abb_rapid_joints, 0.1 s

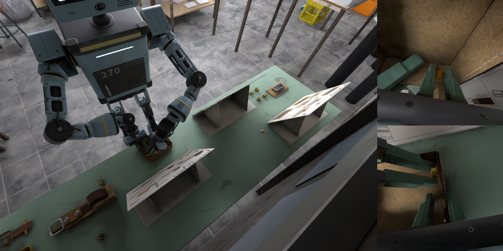R joints 80 22 -118 111 13 -76 -73, 413 -64 818, 66 7 -75, 15 -99 3, 23. L joints 67 22 -86 86 71 -40 -27, 454 -45 831, 13 -64 -76, 99 10 8, 17. Torso joints 500. Base. Camera 928 -102 1795, -46 30 -83, 50 86 3
T_ROB_R: MoveAbsJ [80.0,22.3,-117.7,111.5,12.6,-76.3,-73.5], vmax, fine, tool0;
T_ROB_R: g_MoveTo 23.5;
T_ROB_L: MoveAbsJ [67.3,22.2,-85.8,86.2,71.3,-39.9,-26.8], vmax, fine, tool0;
T_ROB_L: g_MoveTo 17.0;
Set_torso [499.6];
Set_base [0.0,0.0,0.0];

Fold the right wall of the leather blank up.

T_ROB_R: MoveAbsJ [79.7,21.9,-118.2,110.1,13.8,-75.8,-74.3], vmax, fine, tool0;
T_ROB_R: g_MoveTo 20.5;
T_ROB_L: MoveAbsJ [67.5,21.3,-85.7,85.7,71.0,-40.2,-26.3], vmax, fine, tool0;
T_ROB_L: g_MoveTo 0.0;
Set_torso [498.8];
Set_base [0.0,-0.1,0.0];
